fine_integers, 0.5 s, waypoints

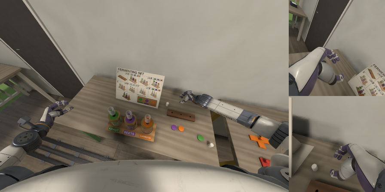R 591 -305 127, 17 43 -89, 94 -34 1, 40, tips 15 19 124, 24 74 126, 6 74 125, -10 40 66, -21 39 59. L 438 460 275, 75 -57 -34, -60 -80 0, 45, tips 15 -17 125, 23 -77 125, 6 -76 125, -10 -40 66, -22 -39 60. Base. Head 0 52. Camera 125 0 768, 62 0 -79, 0 -100 0
59124,-30471,12724,-23120,-16229,-5715,4026,1514,1907,12420,2401,7432,12557,617,7434,12509,-992,4009,6638,-2126,3902,5939,43755,46008,27491,21937,-7373,15346,4464,1518,-1703,12469,2348,-7688,12543,638,-7646,12504,-978,-4017,6614,-2156,-3900,5968,0,0,0,-16,9070

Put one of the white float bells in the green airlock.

68429,-42878,6921,-29129,-12604,-264,4075,1524,1814,12427,2402,7427,12560,616,7450,12514,-1029,4013,6648,-2082,3932,5937,43737,45986,27498,21932,-7374,15347,4460,1532,-1686,12470,2345,-7702,12544,642,-7659,12506,-986,-4005,6677,-2139,-3907,5966,3,9,-1,-13,9070
